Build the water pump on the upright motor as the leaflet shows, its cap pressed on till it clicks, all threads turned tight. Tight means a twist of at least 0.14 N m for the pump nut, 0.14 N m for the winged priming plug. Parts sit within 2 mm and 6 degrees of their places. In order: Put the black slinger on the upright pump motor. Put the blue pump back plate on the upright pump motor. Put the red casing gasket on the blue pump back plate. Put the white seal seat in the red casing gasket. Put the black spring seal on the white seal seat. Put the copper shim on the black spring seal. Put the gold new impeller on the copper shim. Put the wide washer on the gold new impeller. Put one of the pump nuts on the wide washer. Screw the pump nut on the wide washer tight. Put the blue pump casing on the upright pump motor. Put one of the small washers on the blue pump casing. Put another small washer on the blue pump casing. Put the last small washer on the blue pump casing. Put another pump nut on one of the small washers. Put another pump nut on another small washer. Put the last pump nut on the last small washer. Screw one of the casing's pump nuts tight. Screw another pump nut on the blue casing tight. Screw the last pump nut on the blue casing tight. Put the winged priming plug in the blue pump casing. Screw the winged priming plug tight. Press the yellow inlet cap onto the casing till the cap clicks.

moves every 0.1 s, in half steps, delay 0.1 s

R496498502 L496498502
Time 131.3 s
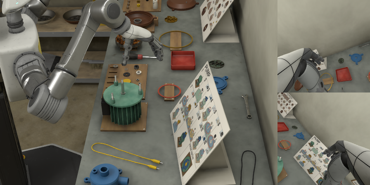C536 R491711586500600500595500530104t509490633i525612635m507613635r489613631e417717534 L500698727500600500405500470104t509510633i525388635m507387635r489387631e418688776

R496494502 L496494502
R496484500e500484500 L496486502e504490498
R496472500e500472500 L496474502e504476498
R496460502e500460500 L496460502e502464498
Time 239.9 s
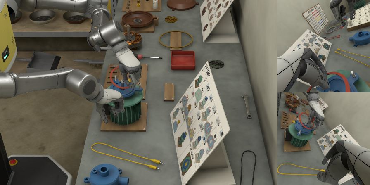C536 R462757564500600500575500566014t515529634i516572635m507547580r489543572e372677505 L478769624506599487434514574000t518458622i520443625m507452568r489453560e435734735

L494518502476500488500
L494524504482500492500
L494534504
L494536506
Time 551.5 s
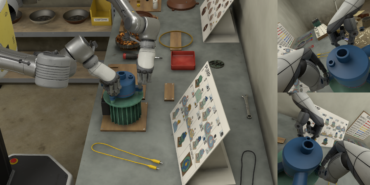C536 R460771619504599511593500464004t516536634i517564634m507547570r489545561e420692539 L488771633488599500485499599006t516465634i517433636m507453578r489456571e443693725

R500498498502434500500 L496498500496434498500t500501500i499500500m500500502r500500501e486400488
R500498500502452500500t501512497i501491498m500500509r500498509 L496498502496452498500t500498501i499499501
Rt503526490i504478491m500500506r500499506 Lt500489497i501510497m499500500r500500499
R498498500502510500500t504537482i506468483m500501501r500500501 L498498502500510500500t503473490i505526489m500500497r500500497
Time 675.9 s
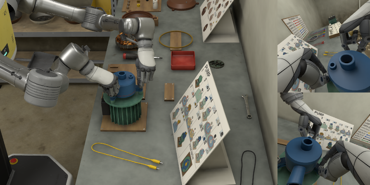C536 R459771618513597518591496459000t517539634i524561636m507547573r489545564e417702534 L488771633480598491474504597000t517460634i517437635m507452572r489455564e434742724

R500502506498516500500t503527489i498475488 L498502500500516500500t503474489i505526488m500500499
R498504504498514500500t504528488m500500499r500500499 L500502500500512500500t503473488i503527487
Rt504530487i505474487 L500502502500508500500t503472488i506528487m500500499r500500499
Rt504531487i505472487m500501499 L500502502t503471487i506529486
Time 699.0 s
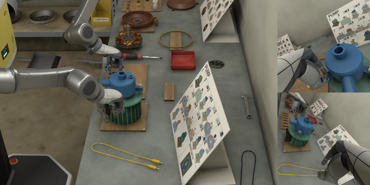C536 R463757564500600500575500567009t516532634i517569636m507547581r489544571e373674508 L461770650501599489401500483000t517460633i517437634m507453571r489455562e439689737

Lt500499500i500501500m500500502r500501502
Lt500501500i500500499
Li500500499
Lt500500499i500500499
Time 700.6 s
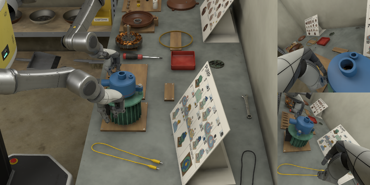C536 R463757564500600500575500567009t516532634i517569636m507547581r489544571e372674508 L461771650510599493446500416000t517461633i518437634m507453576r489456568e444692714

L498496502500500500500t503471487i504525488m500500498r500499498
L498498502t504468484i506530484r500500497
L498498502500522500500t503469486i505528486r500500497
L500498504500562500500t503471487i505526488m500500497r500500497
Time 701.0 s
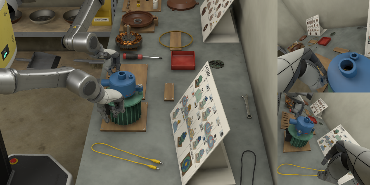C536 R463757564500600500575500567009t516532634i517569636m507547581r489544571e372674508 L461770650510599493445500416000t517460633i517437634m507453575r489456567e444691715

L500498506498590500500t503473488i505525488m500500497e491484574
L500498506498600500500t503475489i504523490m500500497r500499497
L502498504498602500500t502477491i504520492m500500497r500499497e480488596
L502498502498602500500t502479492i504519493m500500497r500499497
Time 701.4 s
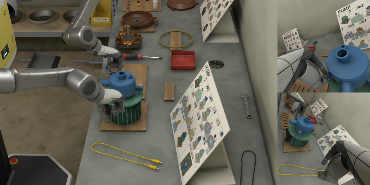C536 R463757564500600500575500567009t516532634i517569636m507547581r489544571e373674508 L461770650503599489403500475000t517460633i518437634m507453571r489455563e441687732

L500498502498580500500t501489497i501510497m500500499r500500499
Lt500499500i497500500m500500502r500501502
L498498500498486500500t500501500i498500499e504500490
L496500500498438500500i499500499
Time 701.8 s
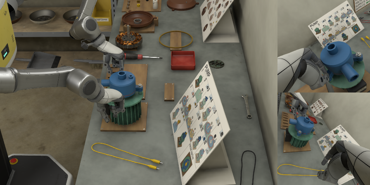C536 R463757564500600500575500566009t516532634i517569636m507547581r489544571e372674508 L461770650499599488400500504001t517462634i517435635m507453572r489456563e438687740

L496500500498408500500t500500499i500500499e525510414
L496500500500398500500t500500499i499499499
L496498500502396500500t500499499i500501500e518516400
L494498500502396500500t500500501i499496501m499500508r500501507
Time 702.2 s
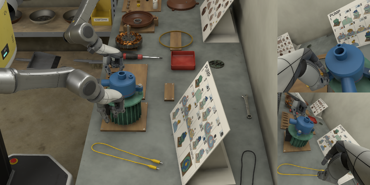C536 R463757564500600500575500567009t516532634i517569636m507547581r489544571e373674508 L461770650506599488415499447004t516464633i517434634m507453572r489456564e443690723

L494496500504420498500t501489497i501507498m500500506r500501506e509536434
L496498500504462500500t502476491i503521492m500500502r500500502
L498500504502512500500t504465482i506533483m500500497r500500497e498480494
L500498506500560500500t504466483i506532484
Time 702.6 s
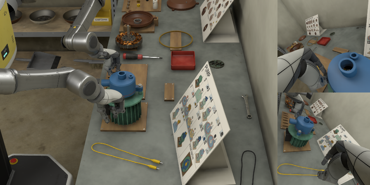C536 R463757564500600500575500567009t516532634i517569636m507547581r489544571e373674508 L461771650510599492442500419000t517460633i517437633m507453576r489456568e444692716

L500496506500590500500t504466483m500500497r500500497
L502498506500602500500t504467483m500500497r500499497
L502498504498604498500t504469484i505528485m500500497r500499497
L502498504498604498500t503471487i504525488m500500497r500499497
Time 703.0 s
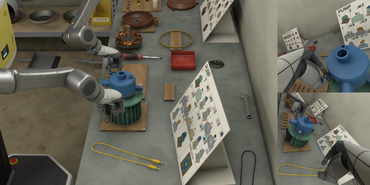C536 R463757564500600500575500567009t516532634i517569636m507547581r489544571e373674508 L461770650503599489403500474000t517460633i518437634m507453573r489456564e441689732

L500498502498580500500t501485495i502513495m500500499r500500499e477496578
L500498502498540500500t500499500i501500500m500500502r500501502
L498498502498486500500t500501500i501500500m500500502
L496498502498438500500e517512448
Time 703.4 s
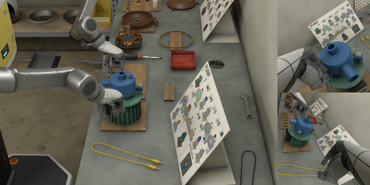C536 R463757564500600500575500566009t516532634i517569636m507547581r489544571e373674507 L461770650499599488400500508001t517462634i518436634m507453573r489456564e438688741

L496500500498408500500t500500499i500500499
L494500498500398500500i500499500e524516402
L494498498502396500500t500501500i498495501m500500507r500500506
L494496500504396500500t500495499i499502500m500500506
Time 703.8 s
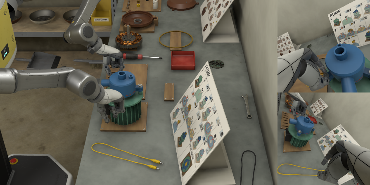C536 R463757564500600500575500567009t516532634i517569636m507547581r489544571e373674508 L461770650506599488415499447003t516463633i518434634m507453573r489457565e443692723

L494498500504420500500t501483495i501514495m500500502r500499502
Lt503470488i504528488m500500497r500500497e503504464
L498498504502514500500t504465483i506532484r500500497e498472496
L500498506500562498500t504466483i505532483m500500497r500500497
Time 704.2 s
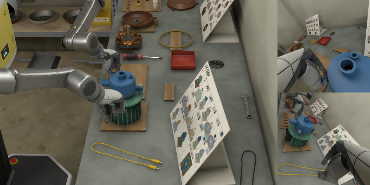C536 R463757564500600500575500567009t516532634i517569636m507547581r489544571e373673508 L461770650510599493445499416000t517460633i521437634m507453576r489456568e444692716

L504498504500592498500t504466483m500500497r500500497
L502498504500602500500t504467484i504529485m500500497
L502498504500602500500t504469485i505527487m500500497r500499497
L502498504498604500500t503472487i504524489m500500497r500499497e472492602
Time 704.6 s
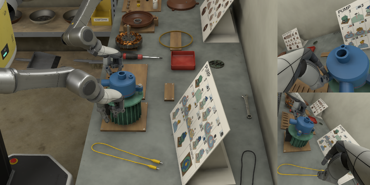C536 R463757564500600500575500567009t516532634i517569636m507547581r489544571e373674508 L461771650503599489403500474000t517460633i518437634m507453572r489456564e441689732

L500498502498580500500t502485495i502513496m500500499r500500499
L500498502498540498500t500499500i499500500m500500502r500501502
Lt500501500i498500499
L498498500498500500500i499500499
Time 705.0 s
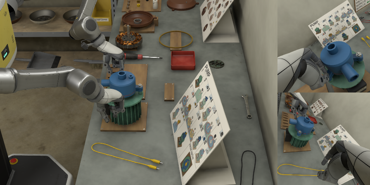C536 R463757564500600500575500566009t516532634i517569636m507547581r489544571e372674508 L461770650499599489400500510001t517462634i518436634m507453572r489456564e438688742

Lt500500499i499500499
Li499499500
L498498504
hold
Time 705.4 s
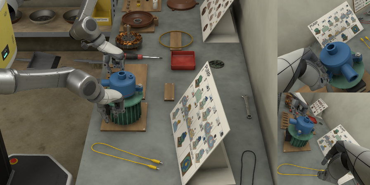C536 R463757564500600500575500567009t516532634i517569636m507547581r489544571e372674508 L461770650499599488400500509003t516463633i517435634m507453573r489457565e438688742

L498498502500494500500t500501500
L498500502500462500500e513504462
L496500500500426500500
L494498498500408500500t500499500e527512412
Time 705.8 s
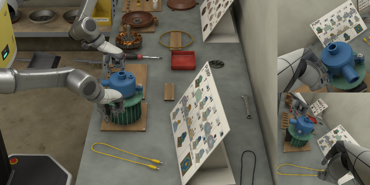C536 R463757564500600500575500567009t516532634i517569636m507547581r489544571e372674508 L461770650501599487400500491004t516464633i517434634m507453573r489457565e440689736

L494498498502404500500t499503501i499496502m499500507r500500507
L496498500502404500500t500499500i500498501e517516410
L494500500502412500500t501487497i502511497m500500503r500500503
L494498500502444500500t503473490i505526490m500500497r500500497
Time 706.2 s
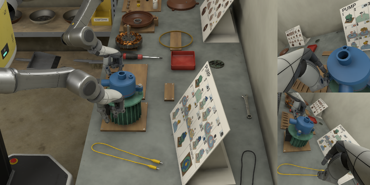C536 R463757564500600500575500567009t516532634i517569636m507547581r489544571e373673508 L461770650508599490429499430005t516464634i517432635m507453579r489457571e444693719

L496498502504478500500t504464483i506533483r500500497
Lt504467483m500500497r500500497
L500498502500506500500t504466483i502531483m500500497r500500497
L500498504500538500500t503472487i503525488m500500497
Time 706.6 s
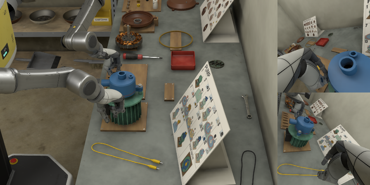C536 R463757564500600500575500567009t516532634i517569636m507547581r489544571e373673508 L461770650510599493441500419000t517460633i518438634m507453575r489457567e444693716

L500498504500574500500t503474488i504523489m500500497r500499497e493482558
L500498506500594500500t502481492i502517493m500500497r500499497
L500498504498598500500t502482493i503515494m500500497r500499497e481484590
L500498504498598500500t502482493m500500497r500499497
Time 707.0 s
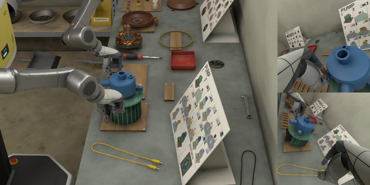C536 R463757564500600500575500567009t516532634i517569636m507547581r489544571e373674508 L461771650503599489405500468000t517461633i518437634m507453571r489456562e441690731

L500498504498590498500t501486495i502512496r500499499e473490588
L500498504498556498500t500495499i500505499m500500501r500500501
L498498502498514500500t500501500i499500500m500500502r500501502
L498500500498462502500
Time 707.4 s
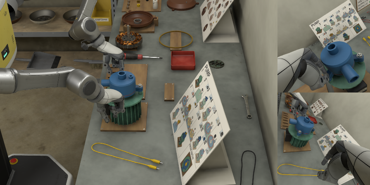C536 R463757564500600500575500566009t516532634i517569636m507547581r489544571e372674507 L461770650499599489400500509000t517461633i518436634m507453570r489455562e438688742

L496500500498420500500i500500499e525514430
L494500500498400500500t500500499i500499500e527514408
L494498500500396500500t499503501i499497501m500500509r500501508
L494498500502398500500t500499500i500499500e514522402
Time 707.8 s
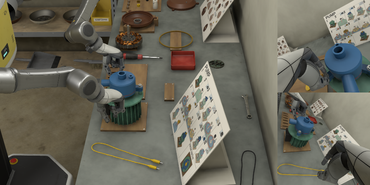C536 R463757564500600500575500567009t516532634i517569636m507547581r489544571e373674508 L461771650505599487411499455004t516464633i517434634m507453571r489456563e442691726

L494498498504406500500t501490498i501507498m500499505r500500505
L496498500504440500500t502477492i503520492m500499498r500499498
L498496502502484500500t504467484i506530485m500500496r500500497e502496480
L500498504502538500500t504466483i507532484m500500497r500500497
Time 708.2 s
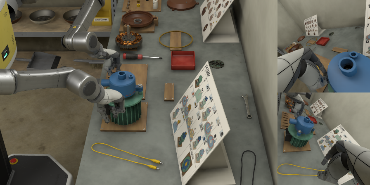C536 R463757564500600500575500567009t516532634i517569636m507547581r489544571e372674508 L461771650510599493446499416000t517460633i517437633m507453576r489456568e444694716

L500498506500580500500t503469485i505528486m500500497r500500497e493478554
L500498506500600498500t503470486i505527487m500500497r500500497
L502498504498604498500t503471486m500500497r500499497e481482592
L502498502498604500500t503473488i504524489m500500497r500499497
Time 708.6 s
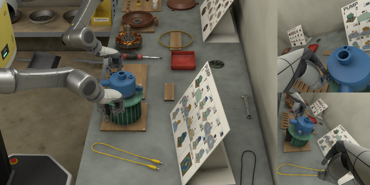C536 R463757564500600500575500567009t516532634i517569636m507547581r489544571e373674508 L461771650505599489410500457000t517460633i518437634m507453573r489456565e441689730

L502498502498596500500t501480492i502518493r500500498
L500498502498560500500t501493498i502506498m500500501r500501501
L498498502498516500500t500500499i501500500
L496498500498462500500t500501500i501500500e511502466
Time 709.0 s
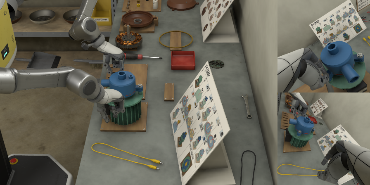C536 R463757564500600500575500566009t516532634i517569636m507547581r489544571e372674508 L461771650499599488400500508001t517462633i518436634m507453572r489457564e438688742

L496498500498420500500i501500500r500500501
L496498500500400500500t500501500i500499500e524512404
L494500498502398500500t499503501i498497501m500500503r500501506
L494498498502398500500e516518404
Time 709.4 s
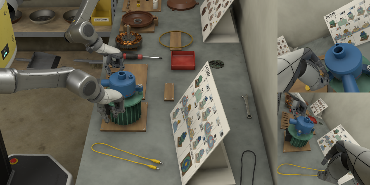C536 R463757564500600500575500567009t516532634i517569636m507547581r489544571e372675508 L461771650506599488415499447005t516465634i518434635m507453573r489457566e442691726

L494496500502404500500t500496499i499502499m499500507r500500505
L496498500504440500500t502481494i503516494m499500503r500499500
L496500502504486500500t500499500i500500501m500500504r500499501
L498498504502540500500t500498499i500500501e498486524
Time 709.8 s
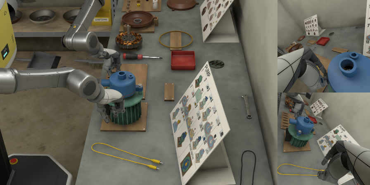C536 R463757564500600500575500567009t516532634i517569636m507547581r489544571e373674508 L461771650510599493445500416001t517461633i518436634m507453579r489457570e444694715

L500498506500580500500t501484494i502515494m500500499r500500499
L500498506500598500500t502477491i504522490m500500496r500500497e487478578
L500498506498602500500t502477491
L500498504498604500500t503472488i504524489m500500497r500500497e476488600
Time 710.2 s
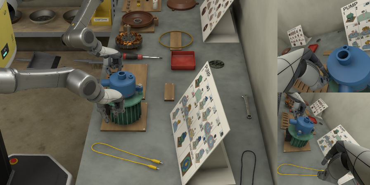C536 R463757564500600500575500567009t516532634i517569636m507547581r489544571e372674508 L461771650505599490410500457000t517461633i519437634m507453577r489457568e441689730

L502496502498598498500t502478491i502519491m500500498
L500496502498560498500t500493498i500507498m500500501r500500501
Lt500501500i501500500
Li501500500
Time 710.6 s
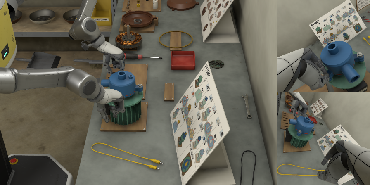C536 R463757564500600500575500567009t516532634i517569636m507547581r489544571e372674508 L461771650499599489400500509000t517461633i518436634m507453576r489457567e438688742

Lt500501500
Li500500499
hold
Lt500499499
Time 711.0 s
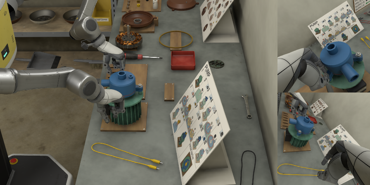C536 R463757564500600500575500567009t516532634i517569636m507547581r489544571e372674508 L461771650499599488400500509003t516463633i519435634m507453577r489457568e438688742

L498498502500494500500
L496500502500462500500e513502462
L496500502500426500500
L496498500500408500500t499504501i497494501m500500504r500500503e525512410
